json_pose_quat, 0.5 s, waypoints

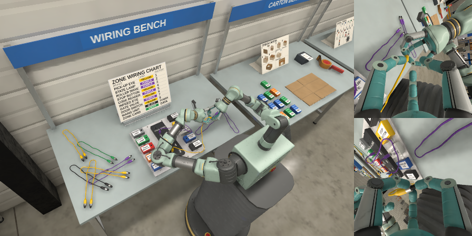R 437 -80 148, 0 64 -77, -87 -38 -32, 13, tips 0 -16 131, 11 7 131, -13 7 131. L 438 -29 219, 0 -85 -53, 0 -53 85, 34, tips 0 25 146, 22 -13 147, -21 -12 146. Base. Camera -163 764 1332, 48 -42 -77, -58 -81 9
{"right": {"position": [0.437, -0.080, 0.148], "rotation": [0.295, -0.814, 0.470, 0.172], "gripper": 0.013, "thumb": [0.000, -0.016, 0.131], "index": [0.011, 0.007, 0.131], "middle": [-0.013, 0.007, 0.131]}, "left": {"position": [0.438, -0.029, 0.219], "rotation": [0.485, 0.875, 0.002, 0.001], "gripper": 0.034, "thumb": [0.000, 0.025, 0.146], "index": [0.022, -0.013, 0.147], "middle": [-0.021, -0.012, 0.146]}, "base": [0.000, 0.000, 0.000]}

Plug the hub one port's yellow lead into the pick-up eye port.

{"right": {"position": [0.437, -0.081, 0.148], "gripper": 0.000, "thumb": [0.000, -0.006, 0.124], "index": [0.007, 0.004, 0.129], "middle": [-0.002, -0.004, 0.120]}, "left": {"position": [0.438, -0.058, 0.174], "rotation": [0.463, 0.886, 0.003, 0.000], "middle": [-0.021, -0.013, 0.146]}}
